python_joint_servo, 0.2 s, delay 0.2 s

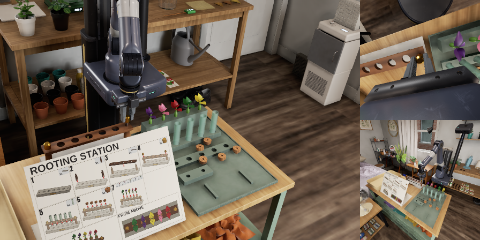R joints 22 30 99 -3 57 -21, 408 -148 128, -10 0 -99, -1 100 0, 21. Torso joints 477. Base. Camera 1536 -715 1019, -67 47 -58, 53 85 8
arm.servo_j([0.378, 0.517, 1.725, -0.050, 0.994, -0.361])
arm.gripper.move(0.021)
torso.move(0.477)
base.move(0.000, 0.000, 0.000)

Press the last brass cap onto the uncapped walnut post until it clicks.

arm.servo_j([0.377, 0.539, 1.729, -0.055, 0.969, -0.356])
arm.gripper.move(0.000)
